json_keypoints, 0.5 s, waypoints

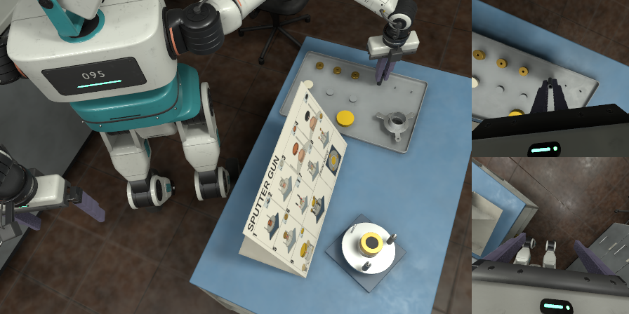R 433 -79 358, 0 0 -100, 0 -100 0, 128. L -25 741 48, 0 0 -100, 0 100 0, 12. Base. Camera 726 337 1127, -44 -6 -89, 9 99 -12
{"right": {"points": [433.3, -79.3, 477.7, 433.3, -5.3, 357.7, 433.2, -153.3, 357.6]}, "left": {"points": [-24.3, 741.0, 168.2, -24.6, 757.4, 48.3, -24.7, 724.9, 48.2]}, "base": [0.0, 0.0, 0.000]}

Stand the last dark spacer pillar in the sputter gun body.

{"right": {"points": [433.1, -79.3, 477.6, 433.1, -5.3, 357.6, 433.1, -153.3, 357.6]}, "left": {"points": [29.0, 718.9, 206.7, 31.3, 729.4, 86.8, 26.6, 709.6, 86.7]}}
